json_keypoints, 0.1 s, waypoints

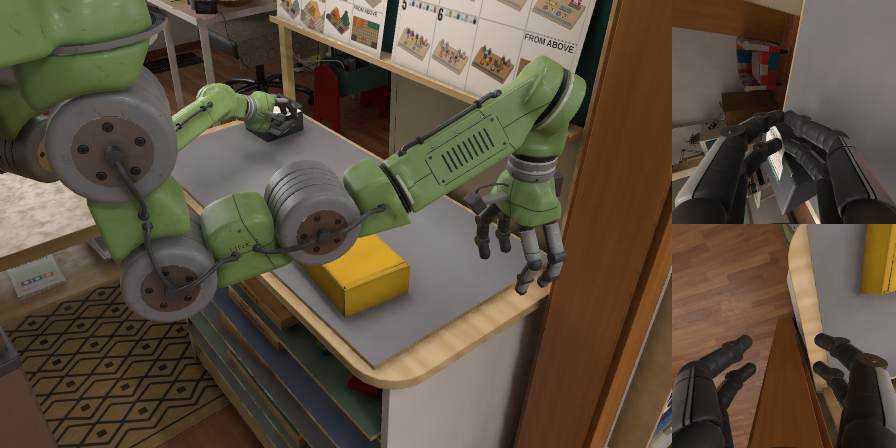R 523 -395 185, 0 0 -100, 33 94 0, 69, tips 18 -43 147, 18 42 147, -18 43 147, -18 -43 147. L 736 404 88, 87 16 -47, -46 -9 -88, 0, tips 18 6 147, 18 -6 147, -18 -9 146, -18 5 147. Base. Camera -107 -735 718, 54 62 -56, 74 -67 -2
{"right": {"points": [523.0, -395.1, 304.9, 508.4, -437.3, 184.9, 538.2, -353.4, 184.8], "thumb": [18.5, -42.7, 146.6], "index": [18.4, 42.4, 147.0], "middle": [-18.4, 43.0, 146.7], "ring": [-18.4, -42.6, 146.7]}, "left": {"points": [631.7, 384.4, 143.9, 731.2, 403.2, 78.7, 740.5, 405.0, 96.4], "thumb": [18.2, 5.9, 147.0], "index": [18.4, -6.2, 147.1], "middle": [-18.4, -8.8, 146.3], "ring": [-18.4, 5.3, 146.6]}, "base": [0.0, 0.0, 0.000]}

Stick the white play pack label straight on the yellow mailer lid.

{"right": {"points": [523.2, -395.2, 304.4, 508.4, -437.5, 184.5, 538.2, -353.4, 184.3], "thumb": [18.5, -42.6, 146.6], "index": [18.4, 41.6, 147.2], "middle": [-18.4, 42.7, 146.7], "ring": [-18.4, -43.3, 146.4]}, "left": {"points": [632.4, 386.1, 152.2, 731.2, 405.1, 86.1, 740.9, 406.9, 104.3], "thumb": [18.2, 2.8, 145.9], "index": [18.4, 0.1, 144.4], "middle": [-18.4, -4.5, 144.5], "ring": [-18.4, 1.0, 144.8]}, "base": [0.2, -0.2, 0.000]}
